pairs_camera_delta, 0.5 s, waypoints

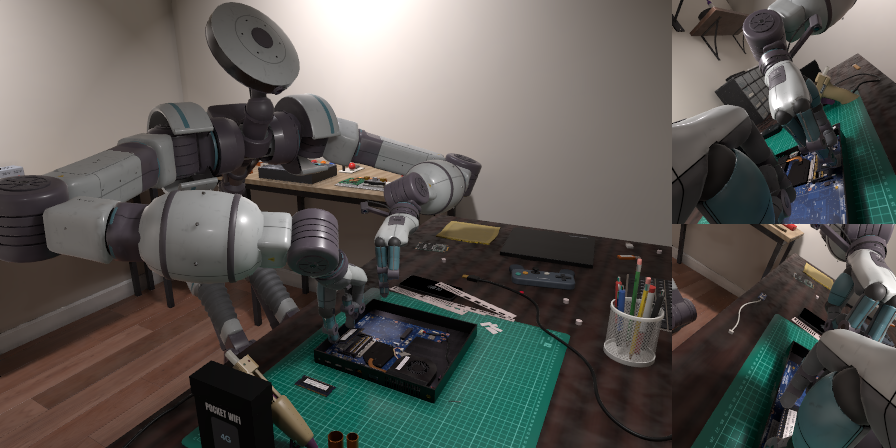R 13 199 931, 1 94 34, 55 -29 78, 23, tips 22 28 153, 22 86 154, 9 56 79. L 106 135 996, -6 99 -9, 21 11 97, 0, tips 29 -55 100, 26 -59 153, 8 -54 93. Base. Camera 1273, -3 -95 -31

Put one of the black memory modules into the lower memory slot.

R: position x=+0 y=+5 z=+0 rotation rx=+0.0 ry=+0.6 rz=+0.1 grip=-15 thumb thumb_x=+0 thumb_y=+9 thumb_z=-2 index index_x=+1 index_y=-9 index_z=-2 middle middle_x=+0 middle_y=+0 middle_z=+0 | L: position x=-1 y=+0 z=+0 thumb thumb_x=+0 thumb_y=+0 thumb_z=-1 index index_x=+0 index_y=+1 index_z=+0 middle middle_x=+0 middle_y=+0 middle_z=+1 | base forward=+0 left=+0 turn_left=+0.0
